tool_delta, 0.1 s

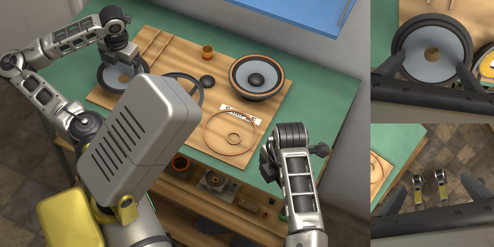R 184 1073 550, 0 100 0, 43 0 -90, 110. L -216 1180 997, 0 100 1, 87 0 -50, 104. Base. Camera 1279, -2 83 56, 100 3 0

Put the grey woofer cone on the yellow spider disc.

R500500500 L502525467500500500506 B500500500
